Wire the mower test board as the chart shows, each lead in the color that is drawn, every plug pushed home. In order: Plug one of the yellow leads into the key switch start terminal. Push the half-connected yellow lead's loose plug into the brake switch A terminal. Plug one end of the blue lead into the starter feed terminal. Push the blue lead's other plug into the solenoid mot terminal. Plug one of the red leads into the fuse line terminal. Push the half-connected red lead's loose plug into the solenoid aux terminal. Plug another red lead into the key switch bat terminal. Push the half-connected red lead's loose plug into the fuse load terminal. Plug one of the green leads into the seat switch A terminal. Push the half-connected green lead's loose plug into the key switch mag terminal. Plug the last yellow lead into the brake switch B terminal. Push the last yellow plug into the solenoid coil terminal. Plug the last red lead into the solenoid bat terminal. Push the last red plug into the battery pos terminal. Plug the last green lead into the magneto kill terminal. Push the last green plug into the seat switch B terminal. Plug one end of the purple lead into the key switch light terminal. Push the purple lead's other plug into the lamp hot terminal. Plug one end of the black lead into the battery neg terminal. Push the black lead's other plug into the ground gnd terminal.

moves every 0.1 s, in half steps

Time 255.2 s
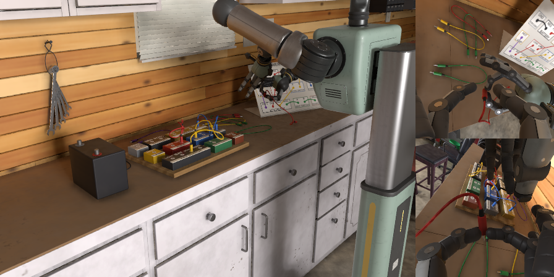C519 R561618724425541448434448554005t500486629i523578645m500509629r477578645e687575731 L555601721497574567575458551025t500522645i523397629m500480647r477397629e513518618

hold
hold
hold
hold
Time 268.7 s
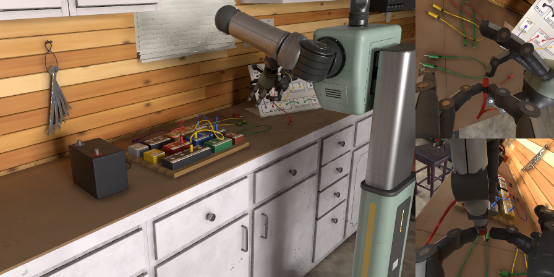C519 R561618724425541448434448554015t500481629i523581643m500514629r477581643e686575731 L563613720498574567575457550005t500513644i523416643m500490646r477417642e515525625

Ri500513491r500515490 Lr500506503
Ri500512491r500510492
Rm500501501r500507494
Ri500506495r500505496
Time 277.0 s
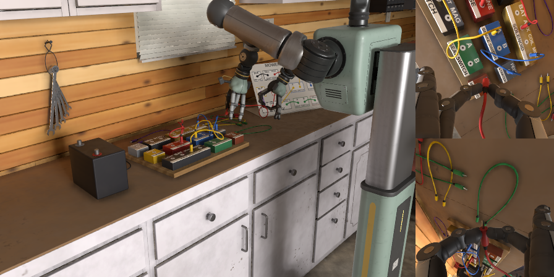C519 R562636738444583496574547452005t500487628i523584643m500510630r477578645e675554736 L515619676468594513470477592005t500513644i523416643m500491646r477422645e508518611

R398462420491500530500 L404502403492470486500e462484412
R400458420489498526500 L404500403493474483500e461496404
R401458422488496524500 L407500404492478481500e459512400
R398458419486494523500 L403500401493480477500e460526397
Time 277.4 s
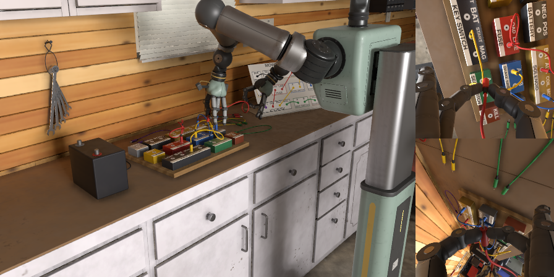C519 R539627721430570488564556448005t500487628i523584643m500510630r477578645e665557737 L494619655479598502450487586005t500513644i523416643m500491646r477422645e499517589

R399460422484492519500 L404500403492484475500e466536406
R397460423483490516500 L405502405494488474500e478530420
R399458422482488514500 L417512417495492476500
R400460424482486514500e410510485 L432522433496494480500
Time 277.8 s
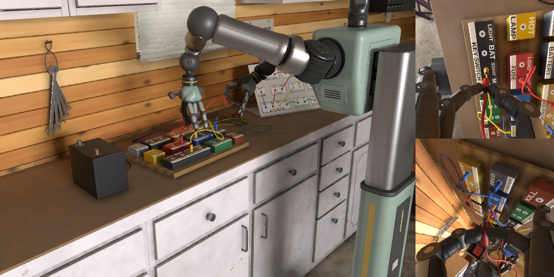C519 R516619704424559474562556446005t500487628i523584643m500510630r477578645e648560736 L475621636498600497442501582005t500513644i523416643m500491646r477422645e494524570

R401460426480484515500e409512479 L454536452497496486500
R403458427477482514500e409516472 L473550470497498493500
R414462433479482511500 L490554487497500497500
R428470445482484509500 L500550496
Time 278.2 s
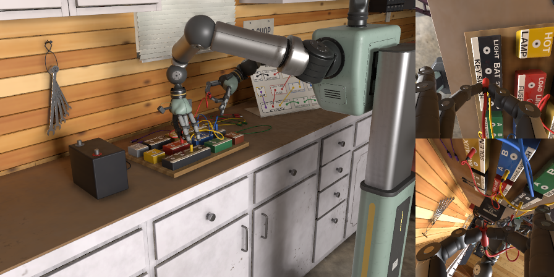C519 R495611689424547455565553446005t500487628i523584643m500510630r477578645e628562731 L469632630504600495441506581005t500513644i523416643m500491646r477422645e492529569

R450476462486488508500 L504536500e491534510
R470484475491492504500 L504524500e493530503
R488490487
R500494496499500503500 L504500500
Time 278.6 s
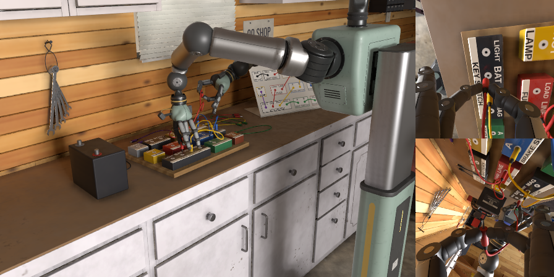C519 R489608684426543449567551446005t500487628i523584643m500510630r477578645e620564727 L469637630504600495441506581005t500513644i523416643m500491646r477422645e490534570

Rt500507497m500486490
hold
hold
hold
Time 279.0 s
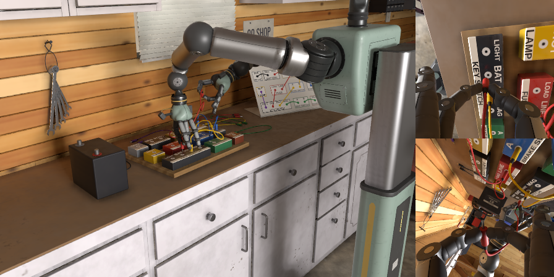C519 R489608684425542449566552446005t500487628i523584643m500510630r477578645e620564727 L469637630503600495441506581005t500513644i523415643m500491646r477422645e490534570

R504500500
R505500502 L505498502
hold
hold
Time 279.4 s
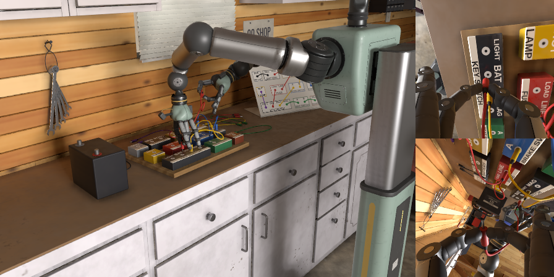C519 R489608684425542449566552446005t500487628i523584643m500510630r477578645e620564727 L469637631503600495441506581005t500513644i523415643m500491646r477422645e490535570

hold
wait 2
L502500499503500501500
L500502500
L500506500503500501500
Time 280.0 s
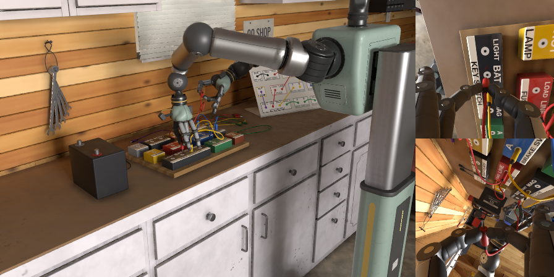C519 R489608684425542449566552446005t500487628i523584643m500510630r477578645e620564727 L469638631503600496441505581005t500513644i523415643m500491646r477422645e490535569

L500508500503500501500
L502508499
L503508501
L504508500
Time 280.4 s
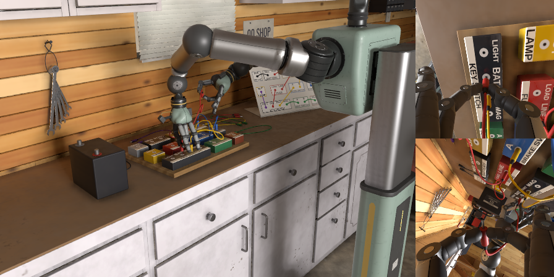C519 R489608684425542449566552446005t500487628i523584643m500510630r477578645e620564727 L469640631503600497441504581005t500513644i523415643m500491646r477422645e490536569

L504508500
Rm500485489 L504508498
L504508498e497516503
L502510499e496520502
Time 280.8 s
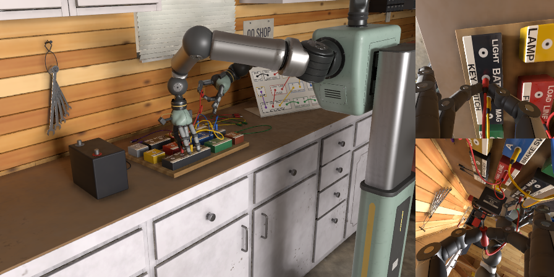C519 R489608684425542449566552446005t500487628i523584643m500510630r477578645e620564727 L469642631503600497441504581005t500513644i523415643m500490646r477422645e490538569

L502512499e497520508
L504512498
L504514498
L504514498
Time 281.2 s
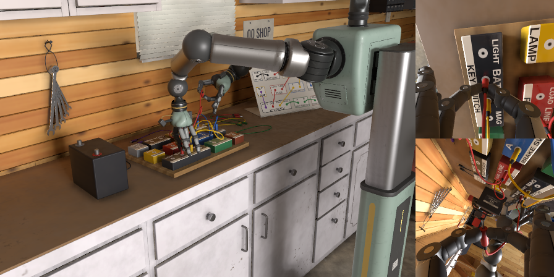C519 R489608684425542449566552446005t500487628i523584643m500510630r477578645e620564727 L469643631503600498441504581005t500513644i523415643m500490646r477422645e489540569

hold
L501510497
hold
hold
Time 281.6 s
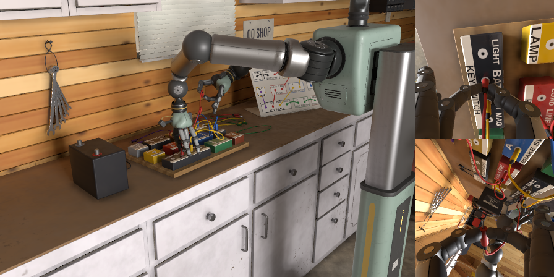C519 R489608684425542449566552446005t500487628i523584643m500510630r477578645e620564727 L469644631503600497441504581005t500513644i523415643m500490646r477422645e489541569

hold
L504502498t500488495i500498499m500521490
L504498498t500499500i500499500m500502500
L502496499t500501500m500499500
L501494497
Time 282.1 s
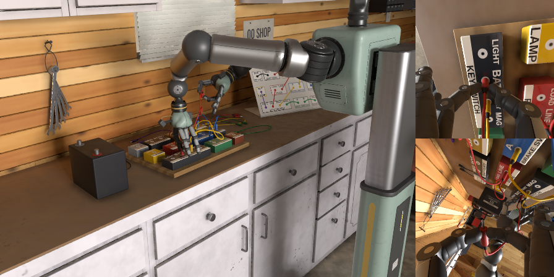C519 R489608684425542449566552446005t500487628i523584643m500510630r477578645e620564727 L469644631503600497441504581009t500515644i523415642m500488647r477422645e489540569

L500492496t500501499i500501500m500500499
L498488494i500502501
L492480490t500504500i500499500m500496500r500497499
L486470486t500507500i500491494m500492500r500487493
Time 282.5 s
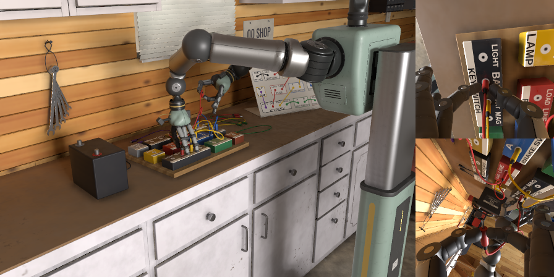C519 R489608684425542449566552446005t500487628i523584643m500510630r477578645e620564727 L467642630503600497441504581011t500516644i523416643m500487646r477422645e490539568

L481454484503502501500t500506501i500488492r500482489
L479438485507506506500i500487490r500483489
L484426493513512512500i500491493r500487491
L491414506523520519500r500492494
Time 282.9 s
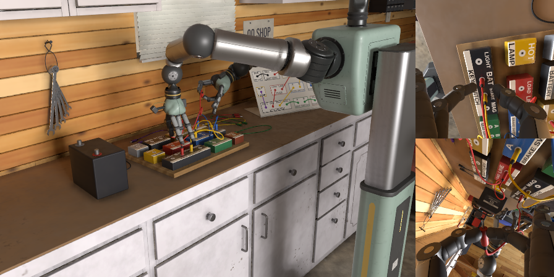C519 R489608684425542449566552446005t500487628i523584643m500510630r477578645e620564727 L462627628497600505447494585024t500521645i523404635m500480646r477401632e491535559

L503410523531530528500i500493494r500495496
L514408540537540537500i500493494e522490416
L522410554536546541500i500496496
L526412565533550543500i500498498
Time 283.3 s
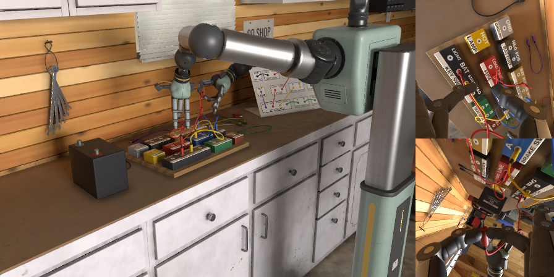C519 R489608684425542449566552446005t500487628i523584643m500510630r477578645e620564727 L464607638476591535482460590024t500521645i523399630m500480646r477398630e495533541

L529416577528554543500
L531422587520558539500
L534430594513562536500
L537440602508562529500e492472544
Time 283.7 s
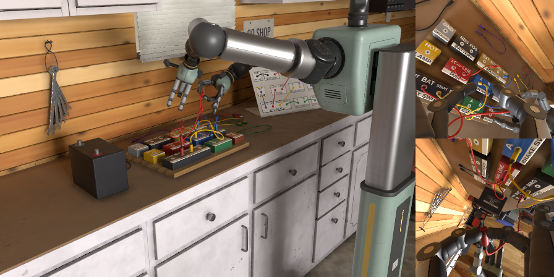C519 R489608684425542449566552446005t500487628i523584643m500510630r477578645e620564727 L470591657474577558534451580024t500521645i523398629m500480646r477398630e496532540

L540458604505564524500e490470560
L543472601501564519500
L540490583501552513500
L536506561500540506500
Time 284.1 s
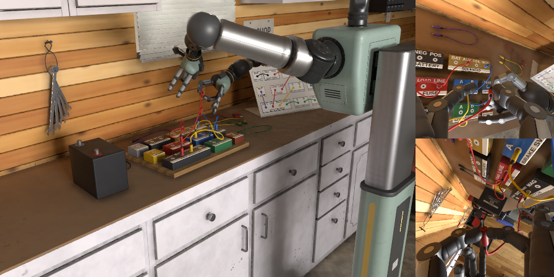C519 R489608684425542449566552446005t500487628i523584643m500510630r477578645e620564727 L479587678491575566569457558024t500521645i523398629m500480646r477398630e494527553

Rt500506498m500485488 L530514535500526504500
L522514517501512502500
L513508505502504499500
hold
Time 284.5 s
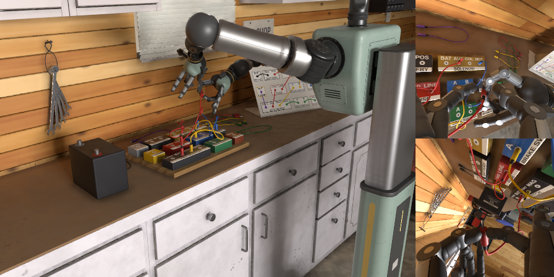C519 R489608684425542449566552446005t500487629i523584643m500509629r477578645e620564727 L483590682497574567575458551024t500521645i523398629m500480646r477398630e493527558

L504500498500500500500
hold
hold
hold
L506504500
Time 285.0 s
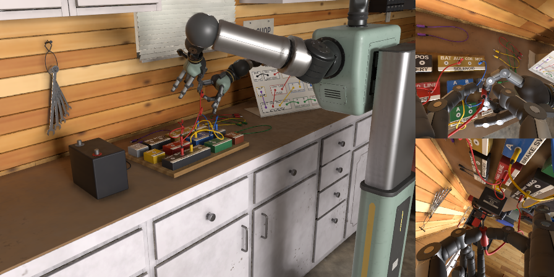C519 R489608684425542449566552446005t500487629i523584643m500509629r477578645e620564727 L483590682497574567575458551024t500521645i523398629m500480646r477398630e493527558

L509510501
L514520503
L519528505
L521532504
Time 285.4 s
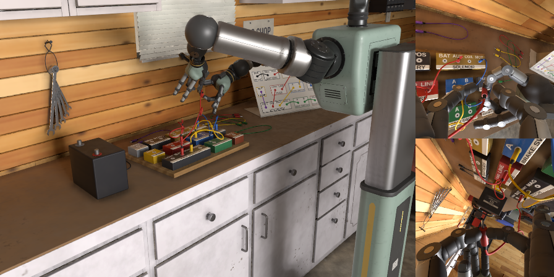C519 R489608684425542449566552446005t500487629i523584643m500509629r477578645e620564727 L485594682497574567575458551024t500521645i523398629m500480646r477398630e492529559

L522530500
L520526496
L517518495t500499500m500501500
L514512497m500502500e500500504
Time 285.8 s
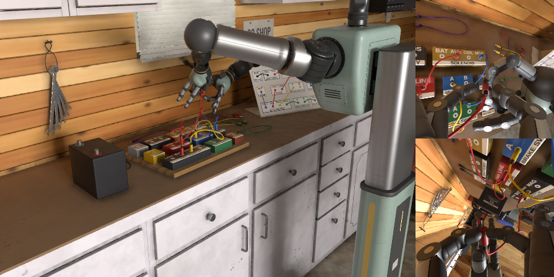C519 R489608684425542449566552446005t500487629i523584643m500509629r477578645e620564727 L488600682497574567575458551024t500521645i523398629m500480646r477398630e492531559

L510506498t500493498i500503503m500511497r500501501
Lt500498500i500499500m500502500r500500499
Lt500495499i500501501m500506498r500501500
Lt500490497i500503502m500513495r500503502
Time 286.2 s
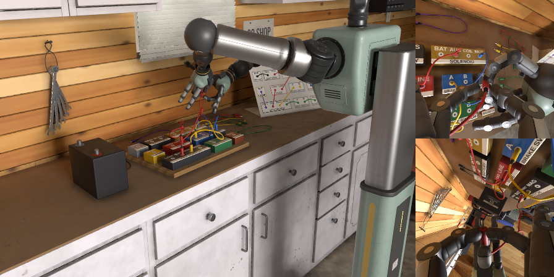C519 R489608684425542449566552446005t500487629i523584643m500509629r477578645e620564727 L489601682497574567575458551015t500518644i523398630m500486645r477399631e492531559

Lt500499501i500499499m500500501r500497497
Lt500502501m500495502
Lt500494498i500497497m500508497r500495496
Lt500483493i500501501m500525488r500499500
